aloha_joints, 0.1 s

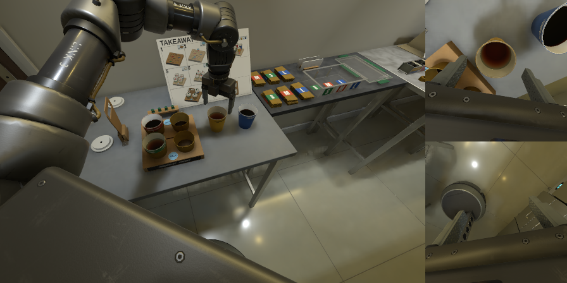R joints -1 131 -4 125 -60 30 132, 338 -506 1060, 0 0 -100, 0 -100 0, 110. L joints 109 18 -122 80 -68 22 -37, 605 213 927, 0 0 -100, -13 -99 0, 98. Torso joints 690. Base. Head 23 53. Camera 119 29 1378, 56 24 -80, 39 -92 0
[1.900, 0.322, -2.128, 1.398, -1.184, 0.384, -0.638, 0.89, -0.022, 2.290, -0.074, 2.174, -1.042, 0.521, 2.299, 1.00, 0.690, 0.000, 0.000, 0.000, 0.399, 0.919]

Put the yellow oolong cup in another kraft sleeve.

[1.881, 0.328, -2.127, 1.409, -1.172, 0.363, -0.630, 0.89, -0.023, 2.290, -0.072, 2.175, -1.042, 0.522, 2.300, 1.00, 0.690, 0.000, 0.000, 0.000, 0.398, 0.919]
